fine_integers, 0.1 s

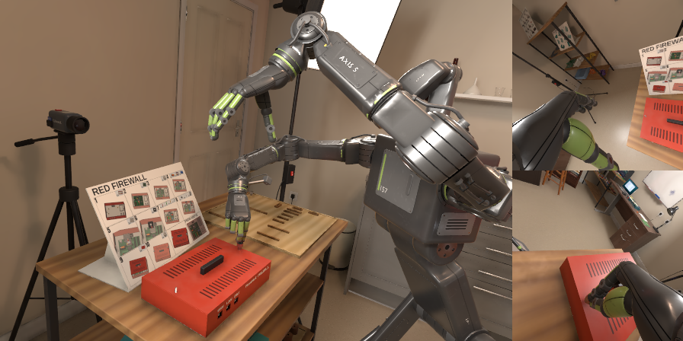R 497 -159 110, 1 0 -100, 6 100 0, 0, tips 14 41 125, 23 47 125, 6 50 125, -10 41 63, -22 39 57. L 578 120 478, 0 0 -100, -100 0 0, 96, tips 15 12 123, 21 -106 124, 4 -106 125, -13 -107 122, -28 -104 102. Base. Camera 708 723 568, -25 -93 -25, -97 23 11
49658,-15884,10979,889,31351,3,0,1360,4110,12499,2282,4718,12456,636,5022,12511,-971,4104,6268,-2172,3923,5666,57806,11998,47848,-22222,22202,40,9600,1506,1198,12309,2108,-10564,12424,399,-10618,12530,-1253,-10691,12154,-2813,-10437,10222,0,0,0

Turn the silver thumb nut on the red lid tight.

49822,-15834,10851,-6047,30741,-79,0,1560,4510,12399,2382,4918,12556,636,4922,12511,-970,4104,6368,-2072,3923,5766,57801,11985,47847,-22222,22206,34,9600,1506,1198,12309,2108,-10565,12424,399,-10618,12530,-1253,-10691,12154,-2813,-10437,10222,2,7,-2
